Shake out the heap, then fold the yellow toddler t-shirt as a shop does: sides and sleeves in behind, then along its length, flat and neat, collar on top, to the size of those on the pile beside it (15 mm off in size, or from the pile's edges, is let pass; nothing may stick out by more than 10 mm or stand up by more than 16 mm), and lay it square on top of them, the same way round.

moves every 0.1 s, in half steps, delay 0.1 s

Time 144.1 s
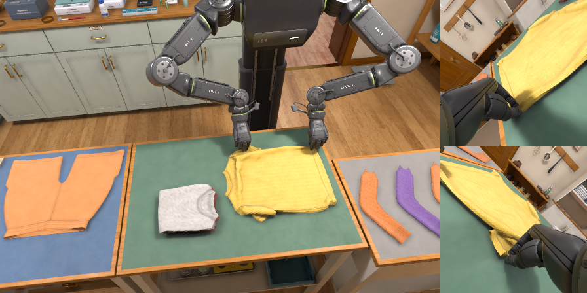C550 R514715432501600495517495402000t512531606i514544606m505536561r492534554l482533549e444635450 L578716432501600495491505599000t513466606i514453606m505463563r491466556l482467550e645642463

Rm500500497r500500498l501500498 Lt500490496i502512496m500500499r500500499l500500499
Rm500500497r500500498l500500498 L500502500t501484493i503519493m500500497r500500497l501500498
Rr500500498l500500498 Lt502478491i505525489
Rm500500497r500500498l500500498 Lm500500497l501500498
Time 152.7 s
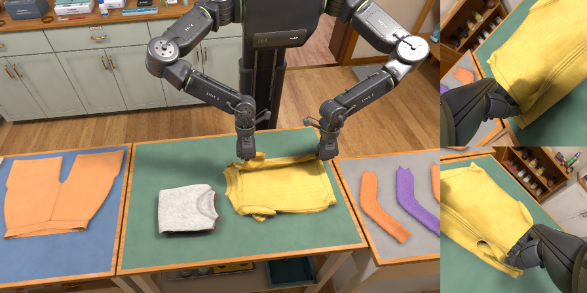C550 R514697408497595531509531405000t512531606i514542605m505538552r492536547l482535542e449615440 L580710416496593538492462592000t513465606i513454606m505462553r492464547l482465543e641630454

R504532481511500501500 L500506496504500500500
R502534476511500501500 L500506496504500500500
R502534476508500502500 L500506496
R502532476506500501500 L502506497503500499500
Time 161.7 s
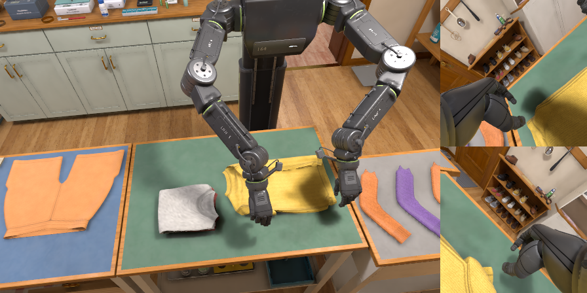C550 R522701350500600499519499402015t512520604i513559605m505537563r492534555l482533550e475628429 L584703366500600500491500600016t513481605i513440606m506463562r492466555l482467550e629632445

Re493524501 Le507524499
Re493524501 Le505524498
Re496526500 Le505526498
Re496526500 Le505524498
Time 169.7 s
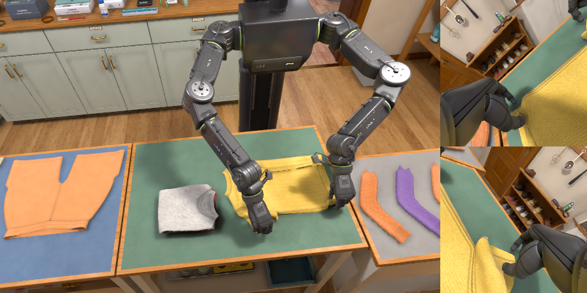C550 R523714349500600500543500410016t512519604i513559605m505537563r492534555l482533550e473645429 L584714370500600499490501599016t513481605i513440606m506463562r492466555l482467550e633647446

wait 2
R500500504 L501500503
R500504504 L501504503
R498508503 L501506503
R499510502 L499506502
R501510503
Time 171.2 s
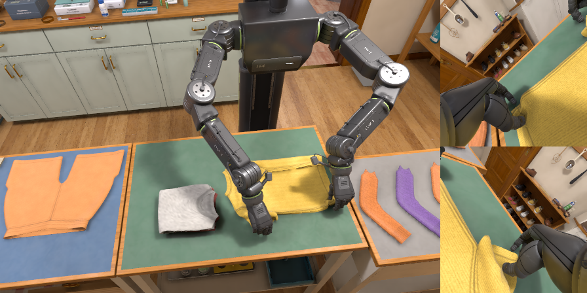C550 R523715349500600500543500410016t512520605i513559605m505537563r492534555l482533550e474647429 L584715370500600499490501599016t513481605i513440606m506463562r492466555l482467550e632649446

Rt502501500
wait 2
Rt501506500i500496500 Lt500493500i500506500
hold
R501502503i500496500 Lt500493500i500507500
Rt500502499i500496500 Lt500494500i501507500
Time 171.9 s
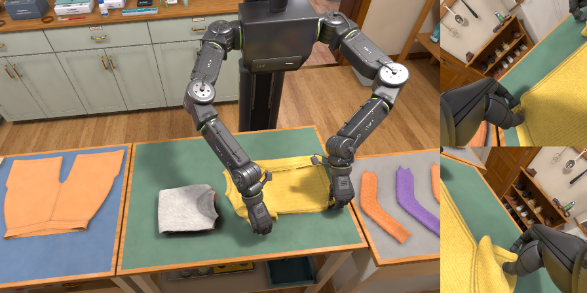C550 R523715349500600500543500410013t512521605i513556605m505537563r492534555l482533550e474647429 L584715370500600499490501599008t513475605i513445606m506464562r492466555l482467550e632649446

Ri500496500 Lt500495500i501507500
Ri501496500 Lt500494500i501507500
Ri501495500 L501500503t500494499i501507499
Rt501501500 L501502503t500493500i501507499
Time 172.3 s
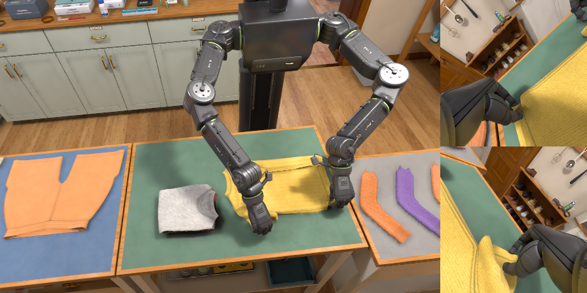C550 R523715349500600500543500410011t512520605i513551605m505537563r492534555l482533550e474647429 L584715370500600499490501599000t513470605i514453606m506464562r492466555l482467550e632649446

Ri500495500 Lt500494500i501506499
Ri500495500 Lt500493499
Ri501495500 Lt500493498
Ri501495499 Lt501486495i502512496m500500499r500500499l500500499
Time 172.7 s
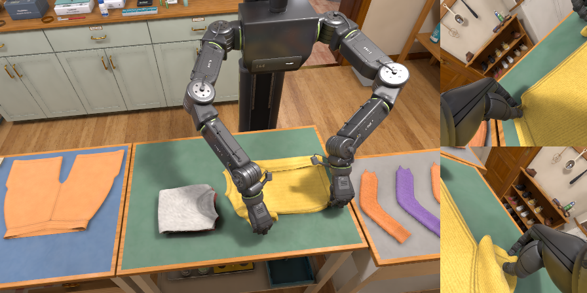C550 R523715349500600500543500410008t512520605i514546606m505537563r492534555l482533550e474647429 L584715370500600499490501599000t513468606i514455606m506464562r492466555l482467550e632649446

R499504502i501495499 Lt502479492i503519492m500500497r500500497l500500498
Ri501496499 L499504502t502476490i504522490l501500498
R498502503i500497499 Lm500500497r500500498l501499498
Rt501506499 Lm500500497r500500498l501499498
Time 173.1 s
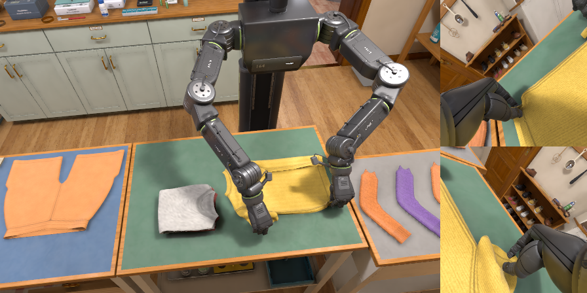C550 R523715349500600500543500410006t512520605i515541605m505537563r492534555l482533550e474647429 L584716370500600499490501599000t512468606i514455606m506463559r492466553l482467548e632649446

Rt501514497i501492496m500500498r500500498l500500499 Lr500500498l500500498
Rt502519495i503486494m500500497l500500498 L502502501m500500497r500500498l500500498
R500504500t502518494i503487493r500500497l501500498 Lr500500498l500500498
Rt502514495m500500497l501500498 Lm500500498r500500498
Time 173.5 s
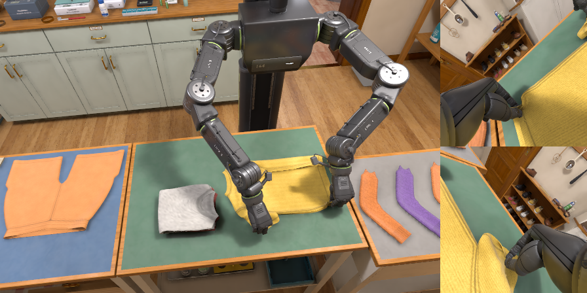C550 R523716349500600500543500410000t512528603i515535603m505537560r492534554l482533549e474647429 L584716370500600499490501599000t512468606i514455606m506463556r492467550l482466545e632649446

R501502503t503516495i503488493r500500498l501500498 Lm500500498r500499498l500500498
Rm500500497r500500498l500500498 L502504501m500499498l500499499
Rr500500498l500500498 Ll500499499
Rt504516495m500500497r500500498l500500498 Lr499499499
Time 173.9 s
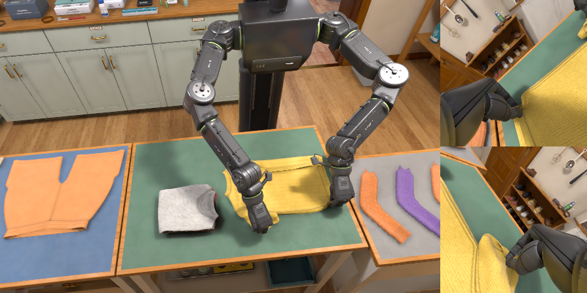C550 R523716349500600500543500410000t511529603i515535602m505537557r492534551l483533546e474647429 L584716370500600499490501599000t512468606i514455606m506463553r492466548l482466543e632649446

R499504502r500500498
Rm500500498r500501498l500501498
Rm500500498 Lr500499499
Rm500501498
Rr499501499l500501499
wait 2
R497492498500502500500r500501499 L501500503
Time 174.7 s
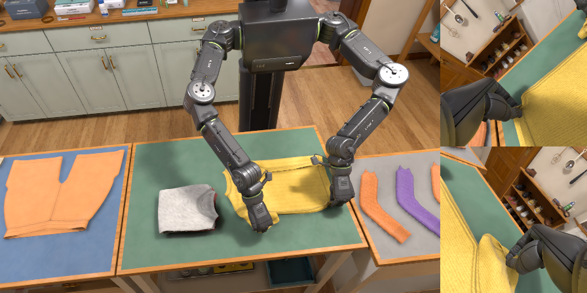C550 R523716349500600500543500410000t510530604i515535602m505538553r491535548l482535543e474647429 L584716370500600499490501599000t512467606i514455606m506462553r492464547l482465543e632649446

R495482497498504499500 L501496503499502497500
R492474498497506498500 L501494503
R495468502497506498500 L500490504497502498500
R493466508497508498500 L501488507496500500500
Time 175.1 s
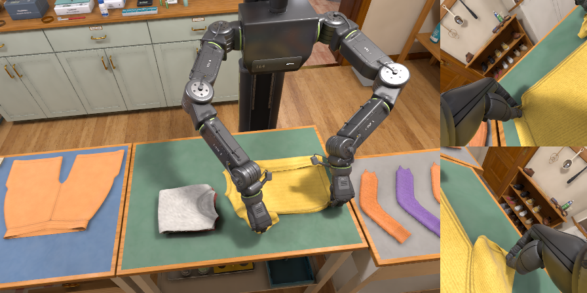C550 R522713348501600499540499409000t509530603i515535602m505538553r491536547l482535543e473646429 L584715370501600499491501600000t512467606i514455606m506462553r492464547l482465543e632648446

R494468510497508498500 L501486507496500500500
R494470515494510499500 L500488509496500500500
R498480512i502490495
hold
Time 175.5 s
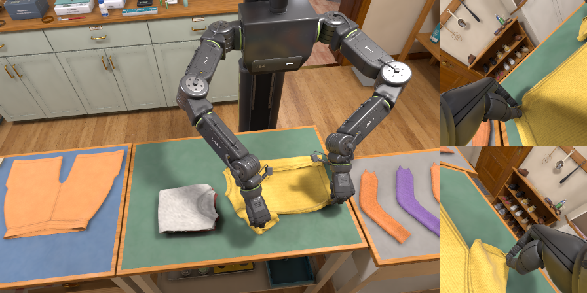C550 R521708350501600496536496407000t509530603i515535602m505538553r491536547l482535543e469642430 L584713371501600496491504600000t512467606i514455606m506462553r492464547l482465543e634648447

Rt505516494
Rt505515495l500501500
Rt504511496i501494497m500500499r500501499
R501498503500502500500t503502499i500504501m500500502r500500501l500500501
R500498504500504500500t503490501i499519503m500498506r500498505l500499503
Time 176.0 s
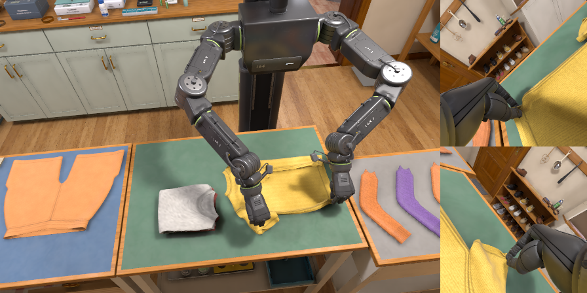C550 R521707350501600496535495406000t509531603i516536603m505538552r492536547l482536543e468641430 L584713371501600496491504599000t512467606i514455606m506462553r492464547l482465543e634648447

Rt502484501i498526502m500499506r500497506l501498506
R500500504502504501500i498522501m500500505r500499506
R499502502502504501500m500501505r500500504
R501502503502506501500m500500504r500500502l500499502
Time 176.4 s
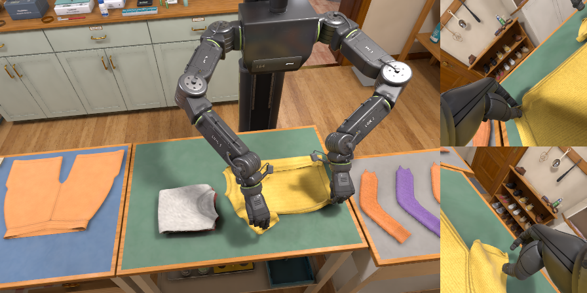C550 R521707350501600496533496406019t512517604i514561606m505537559r492534553l482533548e468641430 L584713371501600496491504600000t512467606i514455606m506462553r492464547l482465543e634648447

R500502504r500500502l500500501
R500502504500504500500t501500500r500500501l500500501
R500502504500504500500i499499500
R500504504500506500500
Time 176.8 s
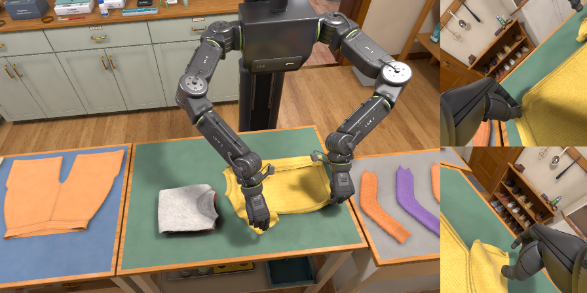C550 R521708350501600497530497405022t512515604i513563605m505536563r492534555l482533550e469641430 L584713371501600496491504600000t512467606i514455606m506462553r492464547l482465543e634648447

R500504504
R500504504500504500500
hold
hold
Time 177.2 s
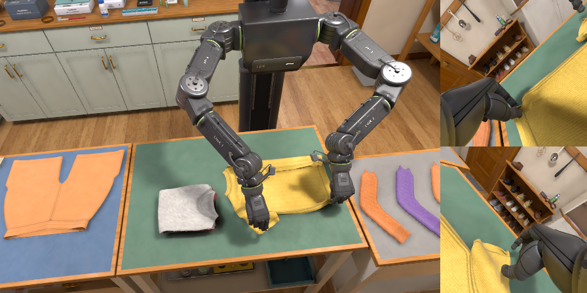C550 R521709350501600497527497404021t512516604i513563605m505536563r492534555l482533550e469641430 L584713371501600496491504600000t512467606i514455606m506462553r492464547l482465543e634648447

hold
R495508509498498499500
R492516514498494499500
R489526515
R493526512500496500500
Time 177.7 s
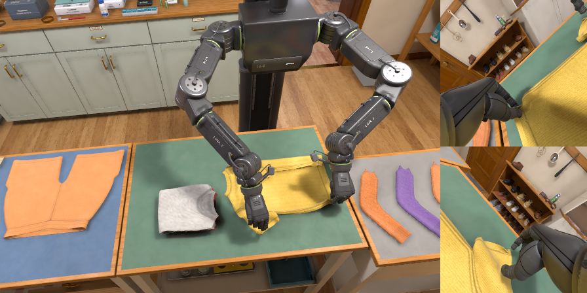C550 R520710351501600496528496404021t512516604i513563605m505536563r492534555l482533550e468642431 L584713371501600496491504600000t512467606i514455606m506462553r492464547l482465543e634648447

R496518507
R499508506
hold
hold
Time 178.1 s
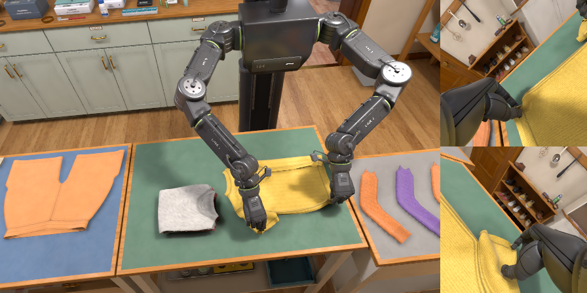C550 R519714352501600496530496405021t512516604i513563605m505536563r492534555l482533550e467644431 L584713371501600496491504600000t512467606i514455606m506462553r492464547l482465543e634648447

hold
R499500502
R499504502
R501508503
R501508503
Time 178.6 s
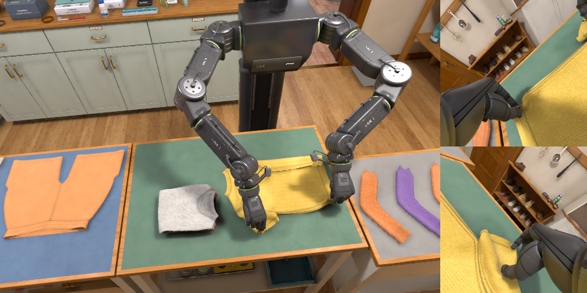C550 R519714353501600497530496405021t512516604i513563605m505536563r492534555l482533550e467644431 L584713371501600496491504600000t512467606i514455606m506462553r492464547l482465543e634648447

R501508503
R501508503
hold
R499504502t501501501
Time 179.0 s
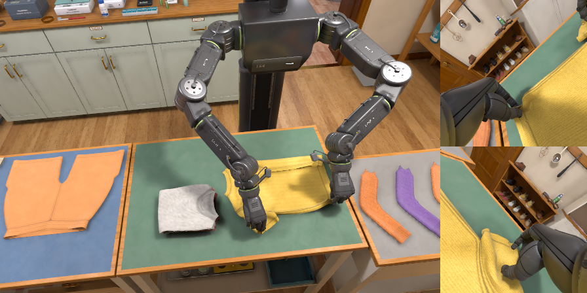C550 R519715353501600496530496405021t512516604i513563605m505536563r492534555l482533550e467645431 L584713371501600496491504599000t512467606i514455606m506462553r492464547l482465543e634648447

hold
hold
hold
Rt501504500i500496500
Rt500506500i500494500
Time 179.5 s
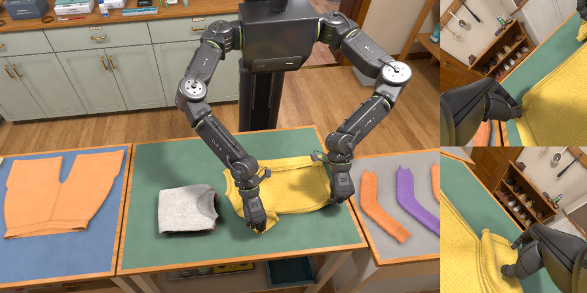C550 R519715353501600497530496405021t512516605i513563605m505536563r492534555l482533550e467645431 L584713371501600496491504600000t512467606i514455606m506462553r492464547l482465543e634648447

R501504503i500494500
Rt500507500i500494500
R499502502t500508500i500494500
Rt501508499i501494500
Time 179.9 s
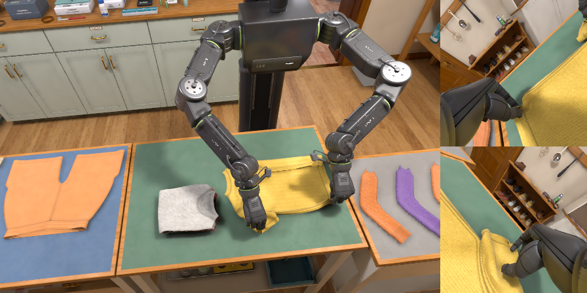C550 R520715353501600497530497405016t512518605i513556606m505536563r492534555l482533550e467645431 L584713371501600496491504599000t512467606i514455606m506462553r492464547l482465543e634648447

Rt501508499i501494500
R499504502t501508499i501494500
Ri500494500
Rt500506500i500493500
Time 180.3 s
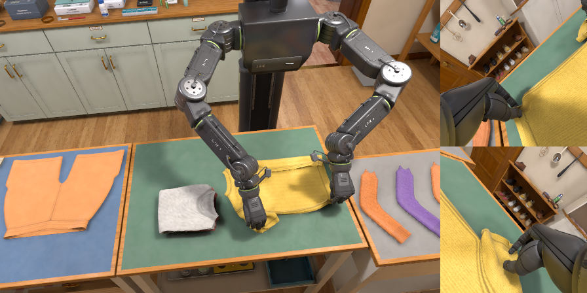C550 R519715353501600497530496405006t512524605i514549606m505536563r492534555l482533550e467645431 L584713371501600496491504600000t512467606i514455606m506462553r492464547l482465543e634648447

R499502502t500506500i501493499
Rt500506500i501493498
Rt501508499i501495498
hold
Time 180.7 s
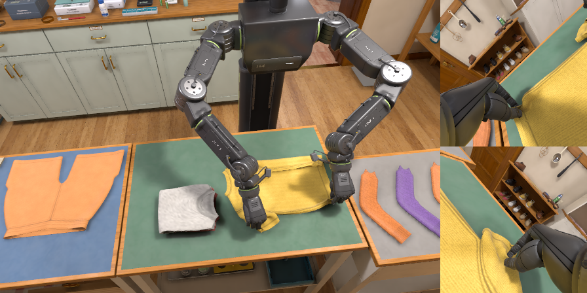C550 R519715353501600497530496405000t512528605i514542605m505536563r492534555l482533550e467645431 L584713371501600496491504599000t512467606i514455606m506462553r492464547l482465543e634648447

Rt501510497i501494498m500500499r500500499
Rt502516494i502487495m500500497r500500498l500500498
Rt502521491i503482491r500500497
R501504503i503482491m500500497l501500498
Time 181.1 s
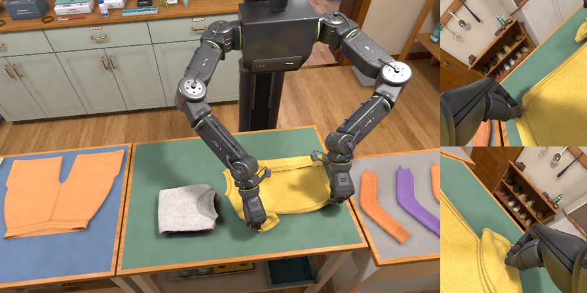C550 R519715353501600497530496405000t512531605i515541605m505536561r492534555l482533549e467645431 L584713371501600496491504600000t512467606i514455606m506462553r492464547l482465543e634648447

Rt503521492i502482491m500500497r500500498l501501498
R499502502t503520492r500500498
Rm500500497r500500498l500500498
Rr500500498l500500498
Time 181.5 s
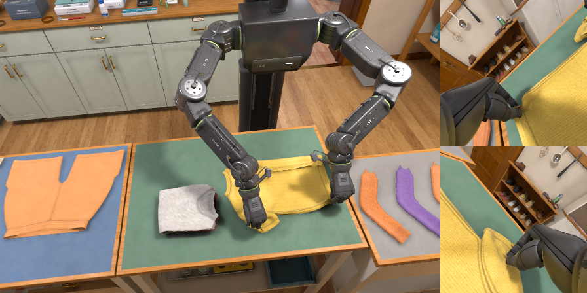C550 R520715353501600496530496405000t511532605i514541605m506537557r492534551l482534546e467645431 L584713371501600496491504599000t512467606i514455606m506462553r492464547l482465543e634648447

R499504502m500500497r500500498
Rr500500498l500500498
Rm500501498r500501498
Rl500501499
Rm500501499l500501499
Rr500501499
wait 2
R498492503r499501499 L500496504
R497480505498500499500 L499492506497500501500
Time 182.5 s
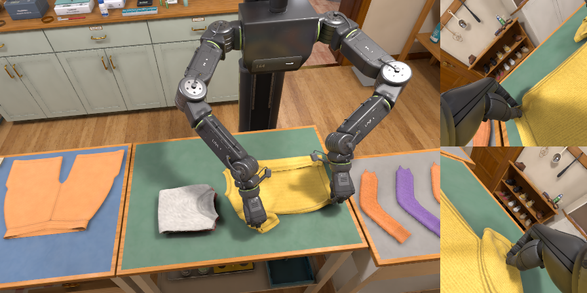C550 R520715353501600496530496405000t511532605i514541605m506538553r492535547l482535543e467645431 L584713371501600496491504600000t512467606i514455606m506462553r492464547l482465543e634648447

R498470508496500500500 L500490509
R498466512494500499500 L500490509496498500500
R497468517494502499500 L499490511496498500500
R498472520495504497500 L500490512494500499500
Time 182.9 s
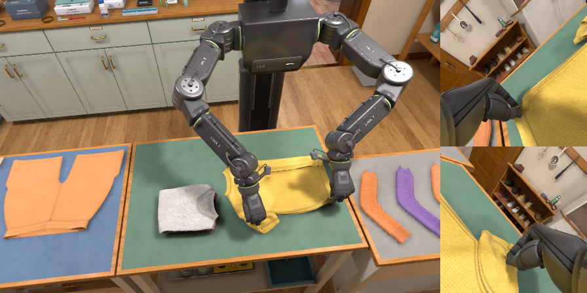C550 R519711353501600494530494405000t511532605i514541605m506538553r491536547l482535543e465643432 L584712372501600494491506599000t512467606i514455606m506462553r492464547l482465543e635647447

R498472524495504497500 L500490512493500501500
R497474526494504499500 L500492512493500501500
R498482520 L500494509
R499492511498502499500 L499496506
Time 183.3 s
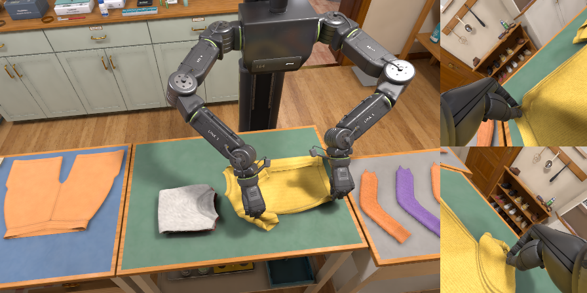C550 R519707357503600491528490404000t511532605i514541605m506538553r491536547l482535543e460641434 L584710373501600490490510599000t512467606i514455606m506462553r492464547l482465543e637647449

hold
hold
hold
hold
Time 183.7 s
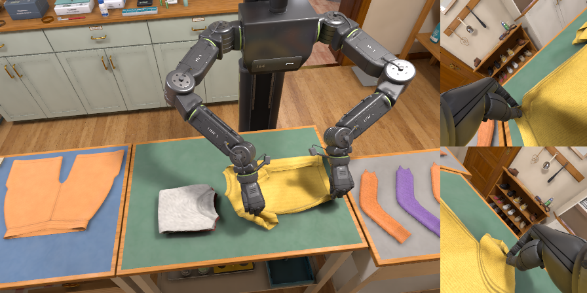C550 R519706358503599490527490404000t511532605i514541605m506538553r491536547l482535543e459640434 L583710373501599490490510599000t512467606i514455606m506462553r492464547l482465543e637647449

R499496506
R499488513497500501500 L500494509498500499500
R498480524496502500500 L499492513496500500500
R497476530494502499500 L499490518494500499500
R497476535494502499500e478488511 L498490520494500499500
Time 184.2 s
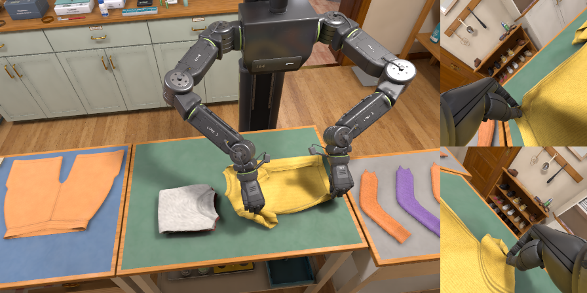C550 R518704359503599489527488404000t511532605i514541605m506538553r491536547l482535543e457640435 L583710374501599489490511599000t512467606i514455606m506462553r492464547l482465543e638647449

R497480535494502499500 L498492520494500499500
R497484537494502499500 L498494520494500499500
R496486539495502497500 L500494521492500498500e510500508
R496488539492502498500 L498496520491500500500e508498507
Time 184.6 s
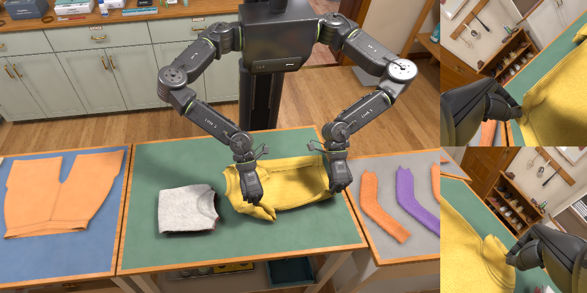C550 R518701365503599485525484404000t511532605i514541605m506538553r491536547l482535543e452638438 L583708377502599485490515598000t512467606i514455606m506462553r492464547l482465543e640648450

R495492541492502498500 L497498521491500500500
R495496541492502498500 L497500521491500500500
R495500541492502498500 L500502521491500500500
R495502541492504498500 L500502521491500500500
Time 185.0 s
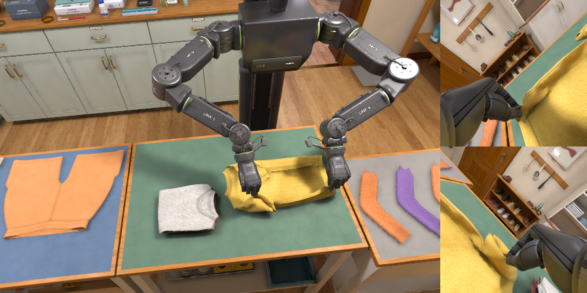C550 R517699372505598480523479405000t511532605i514540605m506538553r491536547l482535543e447639441 L583708380502598479491521597000t512467606i514455606m506462553r492464547l482465543e642648452

R495506541490504497500 L500504521491500500500
R496512539490504497500 L500504521489500499500
R496516537489504499500 L500506521489500499500
R496520537489504499500 L501508519489500499500
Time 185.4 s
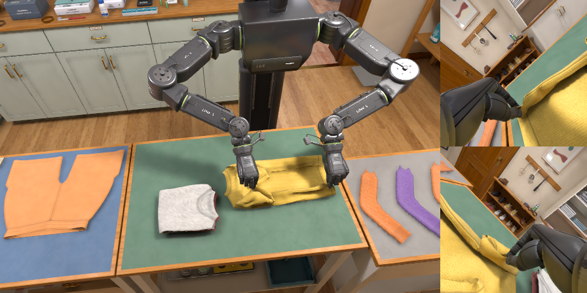C550 R516700378506596474521473406000t511532605i514540605m506538553r491536547l482535543e443642444 L582708384503596474491526596000t512467606i514455606m506462553r492464547l482465543e643650453

R497522535489504499500 L499508518489500499500
R496524532489504499500 L499510518489500499500
R498528529489502499500 L498510520489500499500
R498530524490502497500 L499510518489500499500
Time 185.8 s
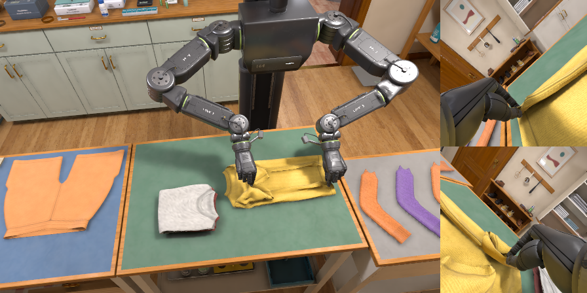C550 R515704384506594468518467407000t511532604i514540605m506538553r491536547l482535543e441646447 L583710386504595468491533594000t512467606i514455606m506462553r492464547l482465543e644652455

R499522518 L500508512
L499504506496500500500
hold
hold
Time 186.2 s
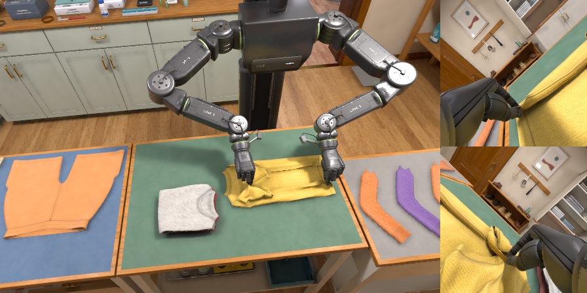C550 R515708387507593464517463409000t511532604i514540605m506538553r491536547l482535543e440650448 L582711388504593463491537592000t512467606i514455606m506462553r492464547l482465543e645655456

hold
hold
hold
R500498500
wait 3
R498500508497500501500 L503502504
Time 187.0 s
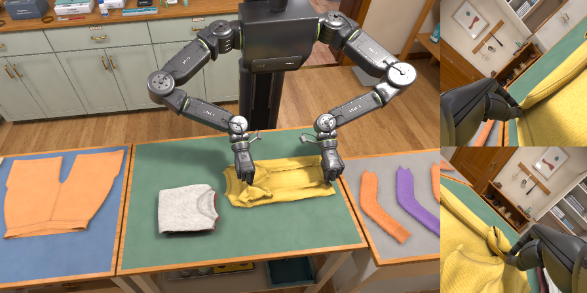C550 R515708387507593464517463409000t511532604i514540605m506538553r491536547l482535543e440650448 L582711388504593463491537592000t512467606i514455606m506462553r492464547l482465543e644655456

R496502516 L502504505497500501500
R495506522 L502504508
R496506523e495500504 L502504508496500500500
R496508523 L503506506496500500500e500502500
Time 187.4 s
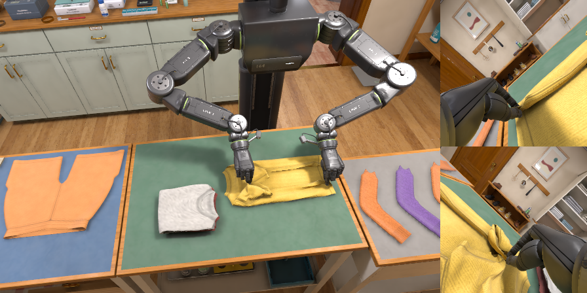C550 R514709389507593463517462409000t511532604i514540605m506538553r491536547l482535543e440651449 L582712389504592462491538592000t512467606i514455606m506462553r492464547l482465543e645655456

R496508519 L503508506496500500500
R498508515
hold
hold
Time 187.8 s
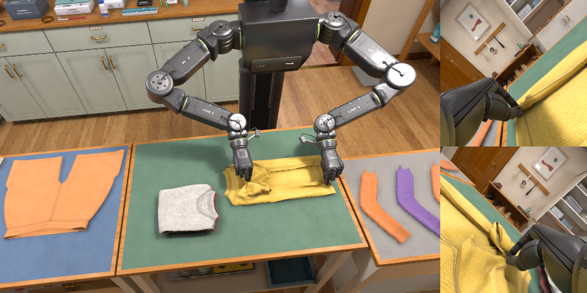C550 R514710392507593463517462409000t511532604i514540605m506538553r491536547l482535543e439651450 L583713389504591460491540591000t512467606i514455606m506462553r492464547l482465543e645656457

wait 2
Rt504517494i503485493r500500501 Lt502479492i503519492r500500501
Rt503507497i501497498m500499504r500499503l500500501 Lt501491496i501508497m500501504r500500503l500500501
Rt502495499i499510500m500498507r501498507l501498505 L500496500t500504498i499495499m500500505r500502506l501502505
Rt502491500i498514501m500500505r500499505l501498506 Lt500509499i498490499m500502507r500501504l501502506
Rt503490500i498515500m500500505 Lt500510499i499489499m500500506
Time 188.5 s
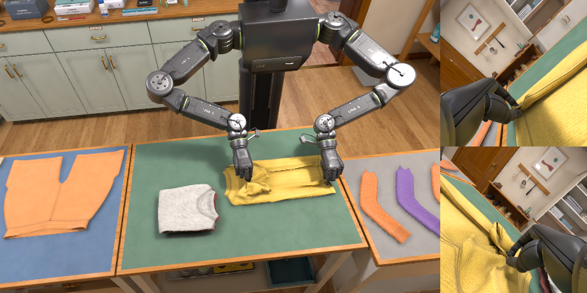C550 R514710392506593463517462409000t511531604i514545605m506536558r492534552l482533546e439651450 L583713389504591460491540591000t512469604i514453605m506463557r492466551l482467546e645656457

Rt501494500i499508500m500500502r500500502l500500503 Lt500507500m500501503r500500502l500500503
Rt500498500i500502500m500500502 Li500498500m500500502
Rm500500502 L501500503r500500502
R499496502t500506499i500496499m500500501r500500501
Rt501513497i501490497m500500498r500500499l500500498 L501498503t500499500r500500501
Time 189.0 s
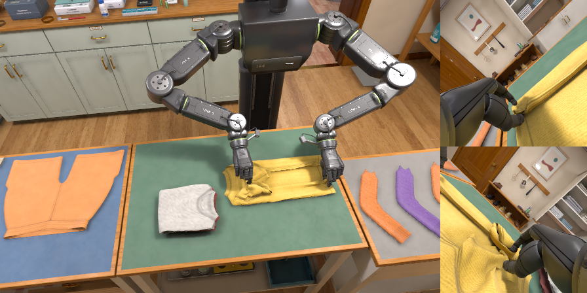C550 R514710392507593463517462409011t513523604i513556605m506537562r492534554l482533550e439651450 L583713389504591460491540591010t512477604i513444605m506464562r492466554l482467550e645656457

Rt501517495i502486495r500500498
Rt501512497i502490497m500500497l501500498
R502496501t499489503i499509503m500500502r500500502l500500501 L501496503
Rt499486503i498511503m500500502r500500502
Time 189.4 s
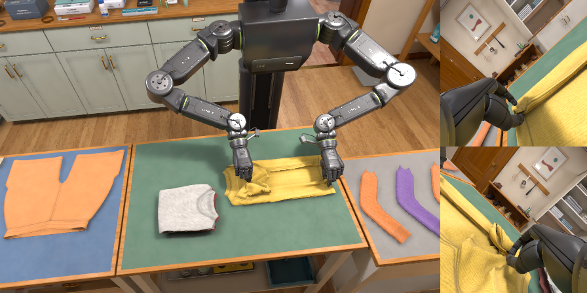C550 R513710392507593463517462409000t513535602i514547602m506537560r492534553l482533548e438651450 L583713389504591460491540591010t512476604i513445605m506464562r492466555l482467550e645656457

Rt499486503
Rt500495501i499503501m499500501r500500501
Rt500501500i500499500
Rm500500501
